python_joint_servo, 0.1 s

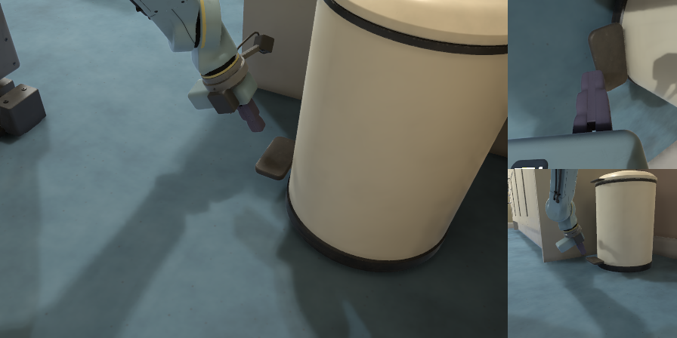R joints 11 100 41 85 43 -44 46, 598 186 84, 47 16 -87, 89 -8 46, 0. Torso joints 92. Camera 798 -365 537, -24 69 -69, 92 38 6
arm.servo_j([0.183, 1.753, 0.711, 1.491, 0.755, -0.760, 0.804])
arm.gripper.move(0.000)
torso.move(0.092)

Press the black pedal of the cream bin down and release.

arm.servo_j([0.177, 1.769, 0.726, 1.472, 0.759, -0.765, 0.789])
